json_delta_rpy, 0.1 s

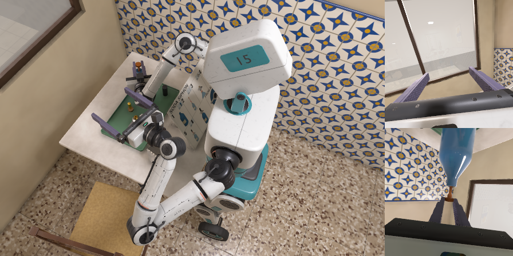R 592 -220 306, 52 -84 -19, 85 52 1, 27. L 445 200 612, 94 -33 -7, -33 -94 -4, 128. Base. Camera 46 629 1403, 14 -48 -87, -94 -34 4

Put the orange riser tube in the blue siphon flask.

{"right": {"position": {"x": -0.2, "y": 0.2, "z": -5.7}, "grip": 0.00}}
